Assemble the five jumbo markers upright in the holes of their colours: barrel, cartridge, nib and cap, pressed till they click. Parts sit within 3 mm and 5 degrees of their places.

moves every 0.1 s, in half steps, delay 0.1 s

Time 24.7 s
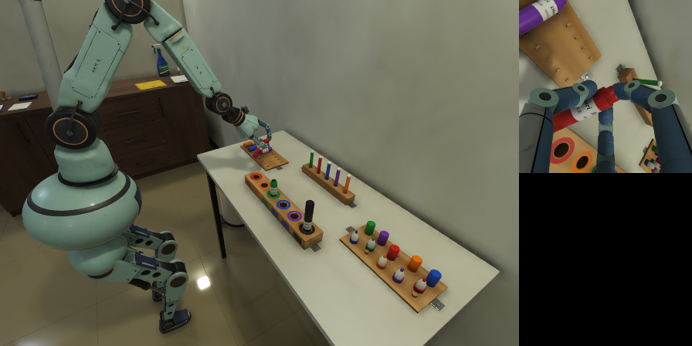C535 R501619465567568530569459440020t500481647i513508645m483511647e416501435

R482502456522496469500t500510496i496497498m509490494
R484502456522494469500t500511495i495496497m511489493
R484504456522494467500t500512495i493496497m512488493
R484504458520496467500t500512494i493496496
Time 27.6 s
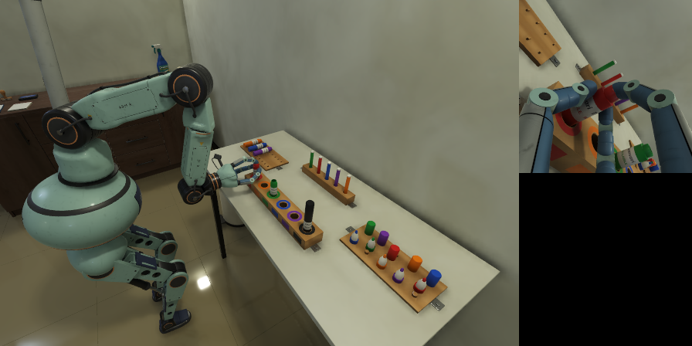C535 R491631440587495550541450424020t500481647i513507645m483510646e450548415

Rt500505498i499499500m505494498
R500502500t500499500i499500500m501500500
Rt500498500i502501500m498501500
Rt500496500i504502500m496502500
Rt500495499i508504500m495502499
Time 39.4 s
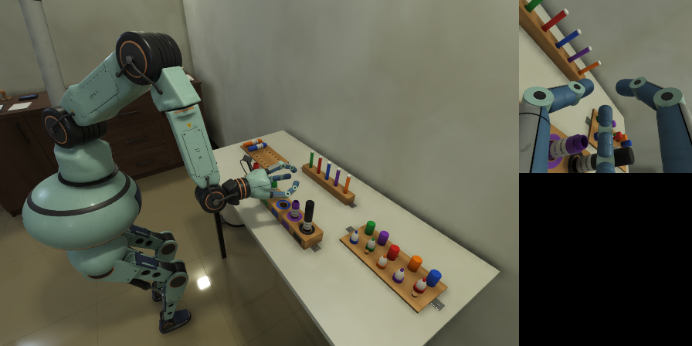C535 R518613403589516543545449426029t500477647i519511647m480511647e435520398

R483498607480504533500
R482498605480504533500
R482496605480504533500
R483498607480502533500
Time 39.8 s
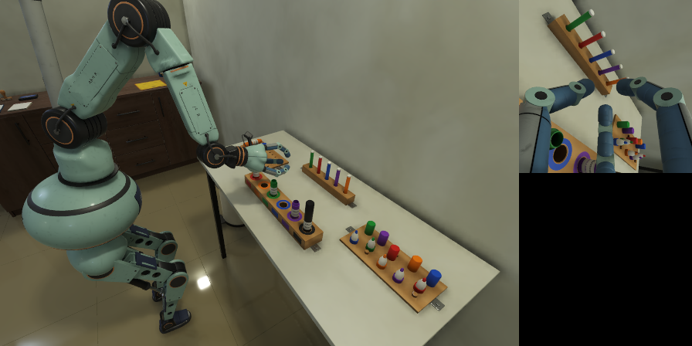C535 R514613426583542535554450432029t500477647i519511647m480511647e425506417

R484498607480502533500
R486498607480502533500
R484498605480502533500
R484498605480502533500
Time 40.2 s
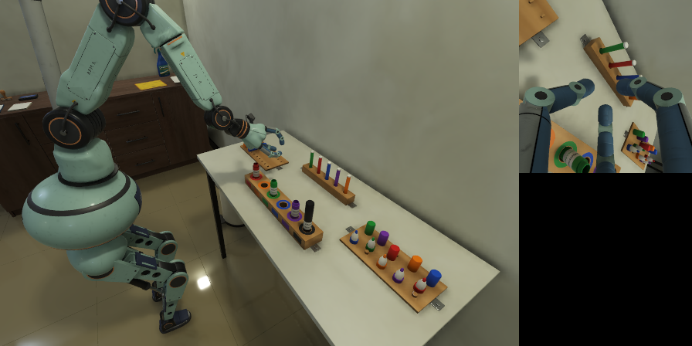C535 R511613449571565526564454438029t500477647i519511647m480511647e416500430

R484498603480500533500
R486500601481500535500
R485508599483500535500
R485516597485498534500
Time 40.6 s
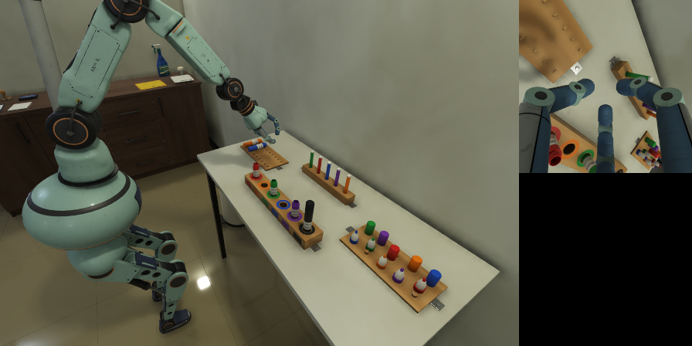C535 R507613471553583514574463444029t500477647i519511647m480511647e415502441

R485532597485496536500
R487548593487498536500
R490558586491498536500
R490564586493498535500
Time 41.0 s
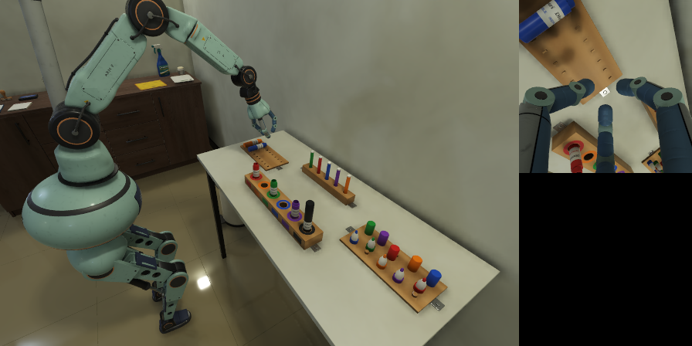C535 R504621491530595505582477448029t500477647i519511647m480511647e423516453

R491566584493498535500
R493564580494498533500
R494552561497498525500
R495534539500500514500
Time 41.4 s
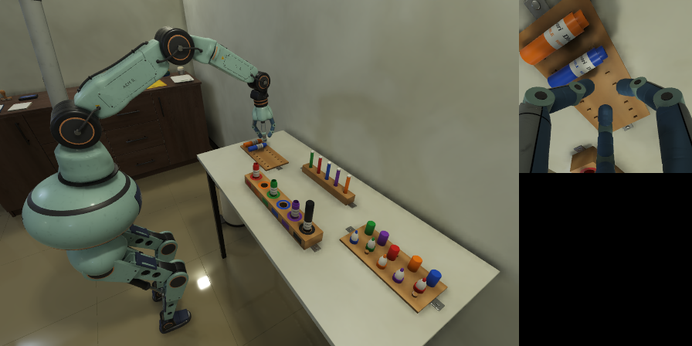C535 R501636508505600500586496450029t500477647i519511647m480511647e432539464

R498516518501500506500
hold
hold
hold
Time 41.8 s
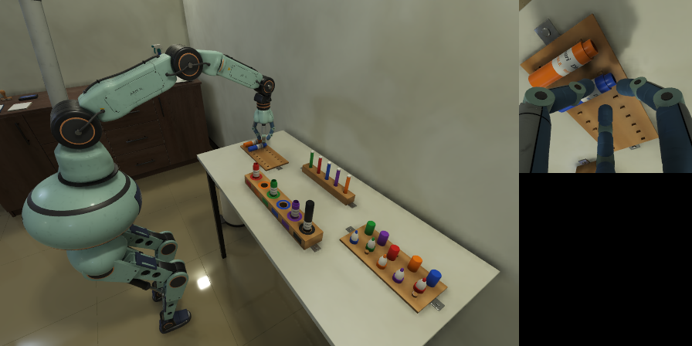C535 R500639512500600500587500450029t500477647i519511647m480511647e434543466

R500506500
R500516500
R500530500
R500536500
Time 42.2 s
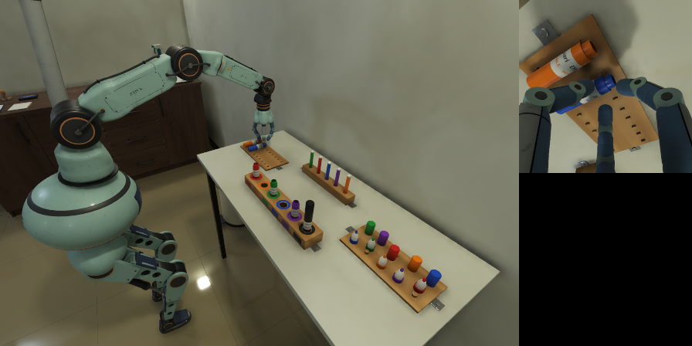C535 R500641512500600500587500450029t500477647i519511647m480511647e434545466

R500532500
R502520500
R500510500
R500504500
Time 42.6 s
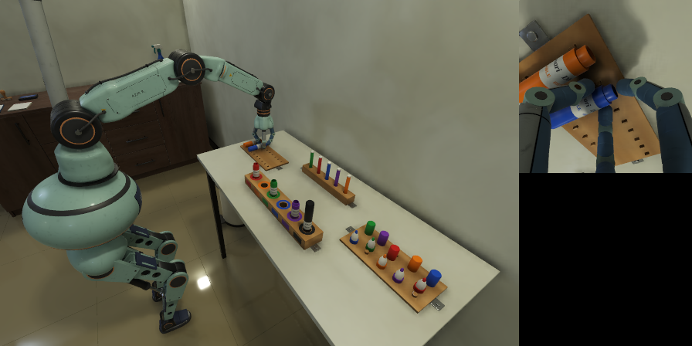C535 R500647512500600500587500450029t500477647i519511647m480511647e435548467

hold
Rt500505500i495497500m505497500
hold
Rt500501500i495497500m501499500
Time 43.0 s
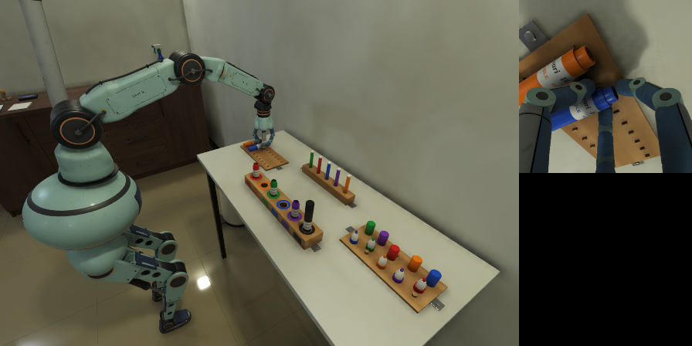C535 R500647512500600500587500450024t500479647i516510647m482511648e435548467

Rt500503498i497498498m505497497
Rt500508497i493496496m510493495
Rt500512495i489494493m514491492
R500498500m514490492
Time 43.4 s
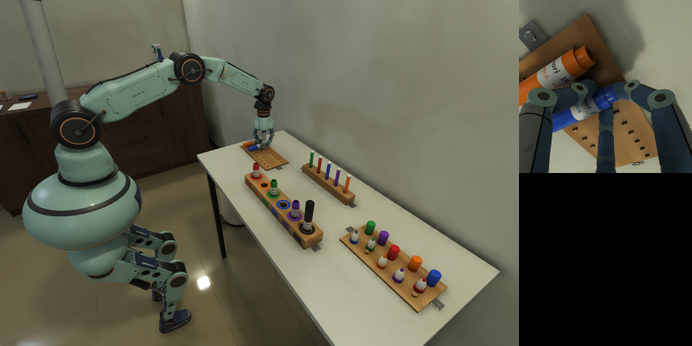C535 R500647512500600500587500450020t500480647i512507645m483511647e435548467

R500486500t500511495
R500470498t500508497i496498498m509492496
R501446492500500498500
R502424482501500492500
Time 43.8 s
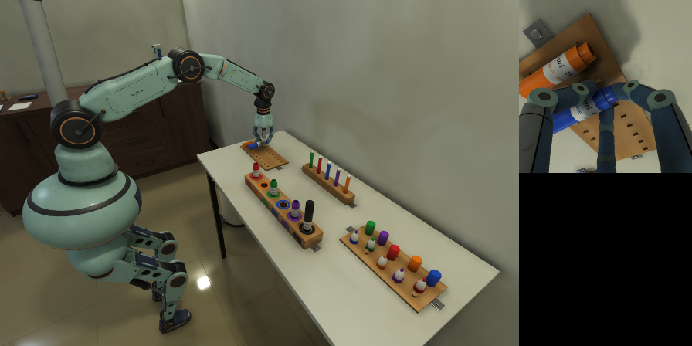C535 R500641511501600500587499450020t500480647i513507645m484511647e434543466

R502414459503502481500m509491495
R503416437504502473500
R504420425506502469500
R503424423508502467500t500509496i495498498m509490494
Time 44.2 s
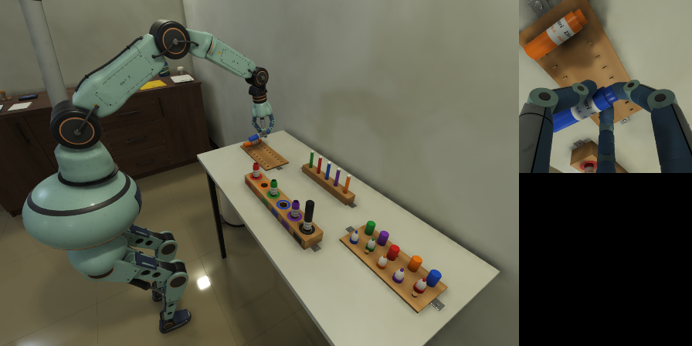C535 R502623499519598504585485449020t500480647i513507645m484511647e425519456

R503428423509502466500i493497497m510489493
R503428423509502466500i495498498m509490494
R505434419509502466500t500508496i496499498m508490495
R507444418512504468500t500509496m509490495
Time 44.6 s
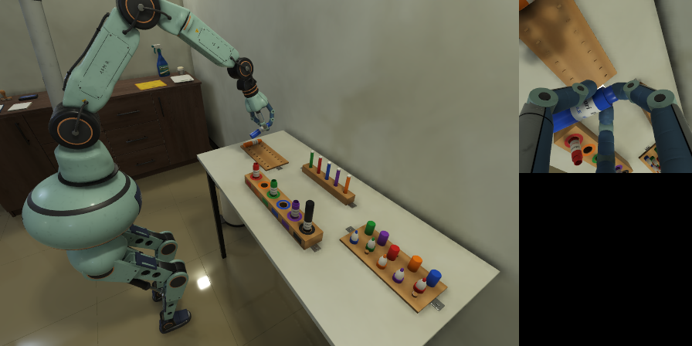C535 R503609485541591510579470446019t500480647i512507645m484511647e415505446

R507462416514502468500t500508497m508490495
R508478412516502468500t500509496m509490494
R508492412518500467500
R509498408520500467500
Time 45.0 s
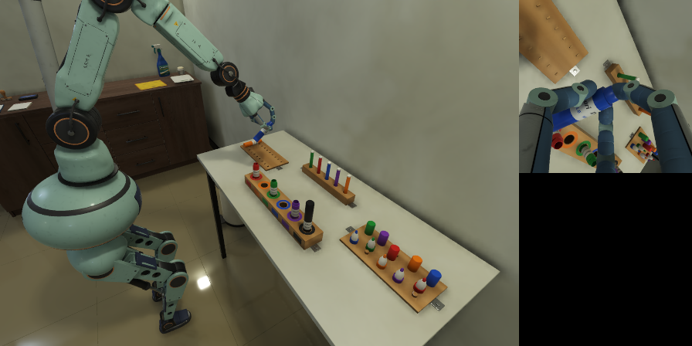C535 R506601464564574521568458440020t500480646i512507645m483510646e405494433

R511500408520498469500
R511500406520498469500
R511502406520498469500t500510496i495498498m511488494
R511502406520496469500m511488493
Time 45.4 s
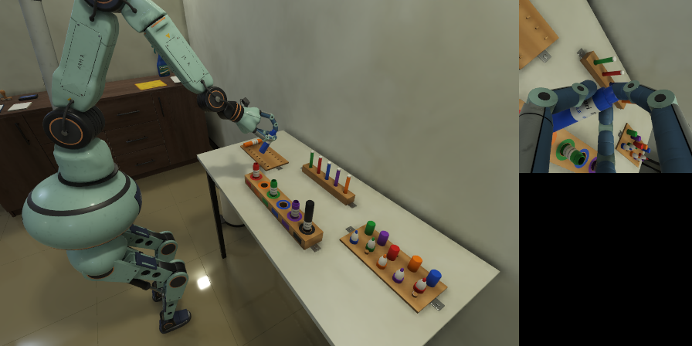C535 R508601444578554532559453435020t500480646i512507645m483510646e410495425

R511502404520496467500t500512495i493497497m513487492
R511502404520496467500
R513502405520496467500
R513502405520496467500m512487492
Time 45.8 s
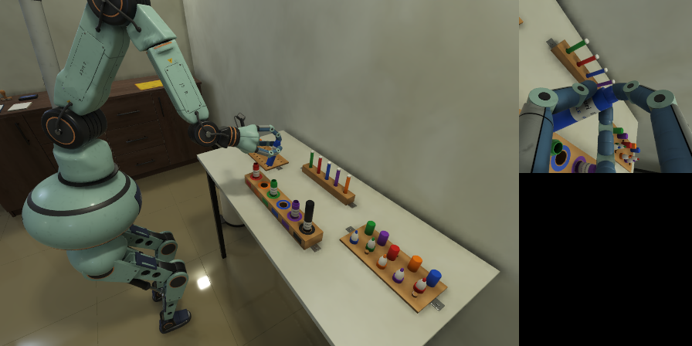C535 R510601423586529541550450429019t500481646i512507645m483510646e422504412

R513504407520496467500
R512510410518494467500
R511526420516492472500
R511544432513494478500
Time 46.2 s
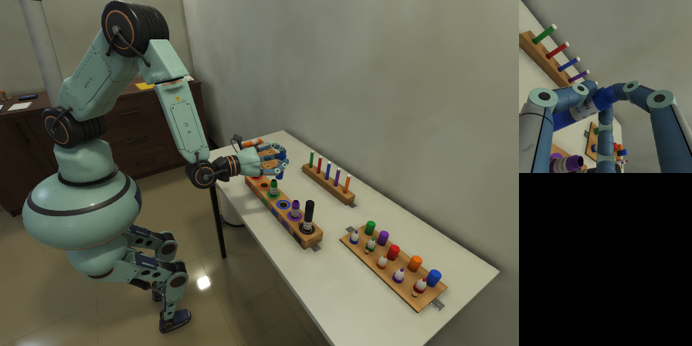C535 R513603405588504548543450425019t500481646i512507645m483510646e433519395

R506562459508496485500
R502570484i495497497
R501558496
R500536500
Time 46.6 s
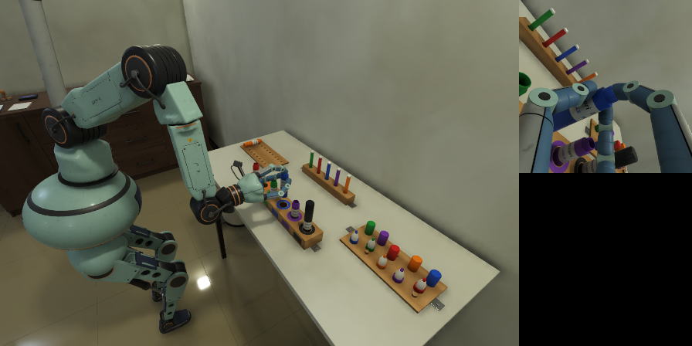C535 R514616399587496549541450424019t500481646i512507645m483510646e440535387

R500518500
hold
hold
hold
R500508502
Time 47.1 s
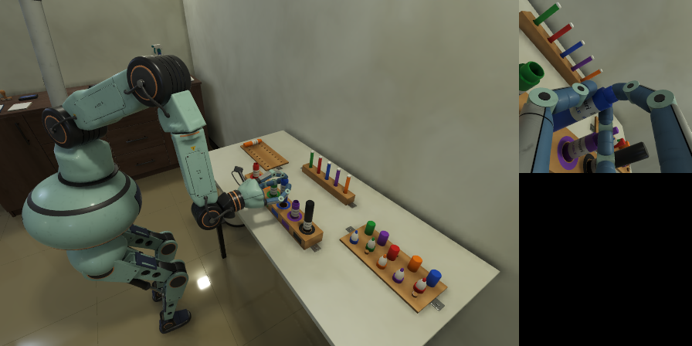C535 R514618399587496549541450424019t500481646i512507645m483510646e441537387

R500516502
R500518502498500500500t500512494i496497498
R500520500
R500524500
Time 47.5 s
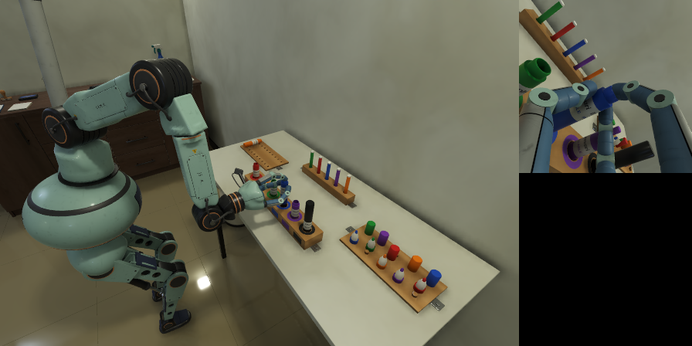C535 R514621399587497549541449424019t500481646i512507645m483510646e442540386

R500528500
R500530500
R500532500500500502500
R500526500
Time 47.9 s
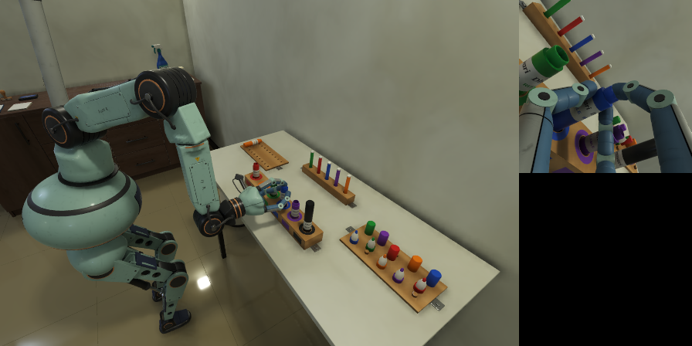C535 R513628399587497549541449424019t500481646i512507645m483510646e444546385

R500520500
hold
hold
R500500500
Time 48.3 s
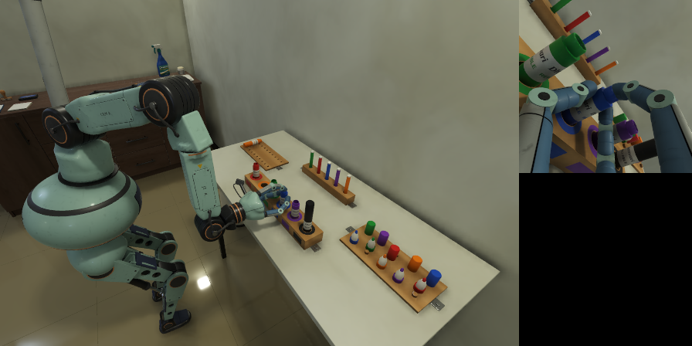C535 R514631399587497549541450424019t500481646i512507645m483510646e445548385

Ri496498499m513486492
Rt500509496i497498499m510490494
R500502500t500503499i499499500m503496499
Rt500499500i501501500m499501500
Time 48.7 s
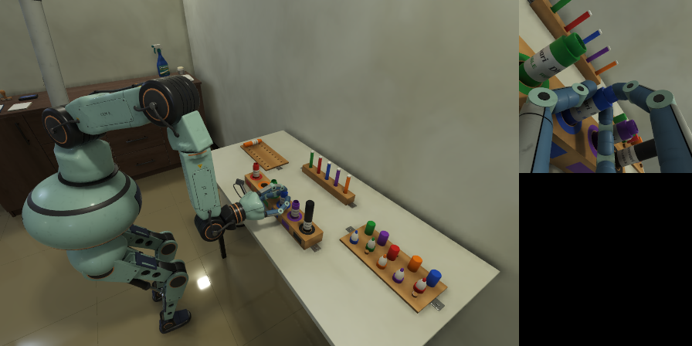C535 R514631399587497549541450424020t500480646i512507645m483510647e445548385

Rt500497500i503502500m497501500
Rt500496500i505503500m496502500
hold
R500498500i505503500m498501500
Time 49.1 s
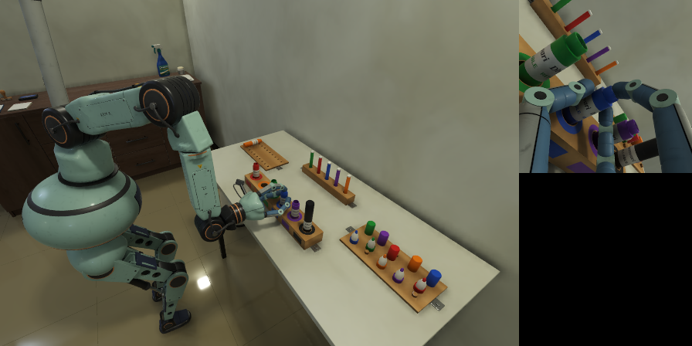C535 R514631399587497549541450424027t500477646i515509645m480512647e445549385

R500486500i505502501
R500470500t500501500i502501501m502499499
R498446500t500504499i496498500m506496498
R499428504t500501500i501501501m501499500
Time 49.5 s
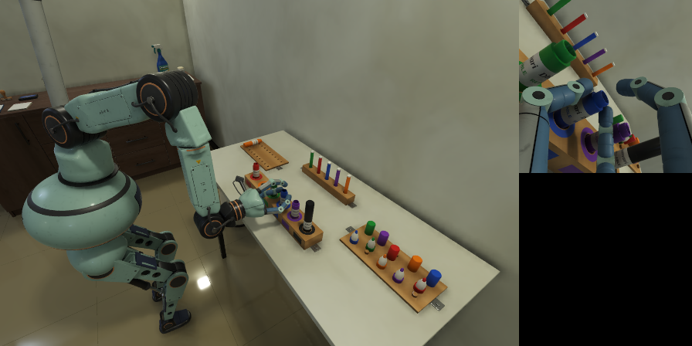C535 R513625399587497549541450424029t500477646i518511646m480512646e443543386

R497430523497502506500t500504498i496498498m505497498
R494448543492502513500t500499501i503501501m498501501
R489468570487504522500t500499501
R484484591484504528500
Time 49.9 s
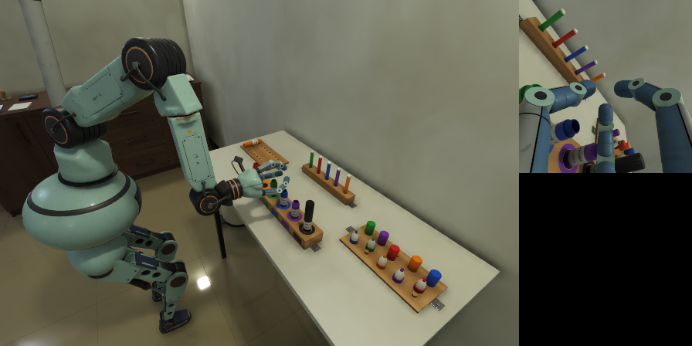C535 R512614408588508547544449426027t500478647i519511646m481511646e437525396

R483494599482502531500
R484498601482500533500
R484498601482500533500
R485496599480502533500
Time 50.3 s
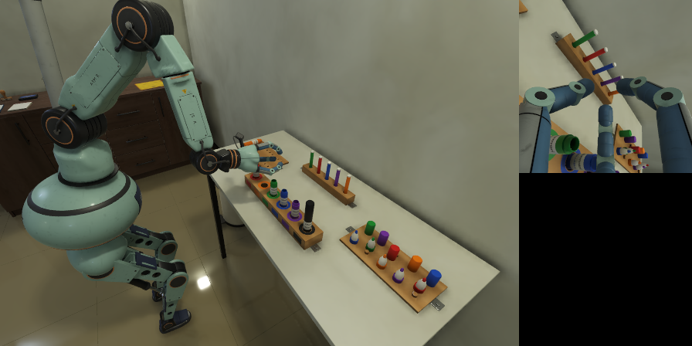C535 R509613429584534543555451432030t500477647i520511647m480511647e428510413

R486496603480502533500
R486498601480502533500
R486498603480502533500
R486498603480502533500
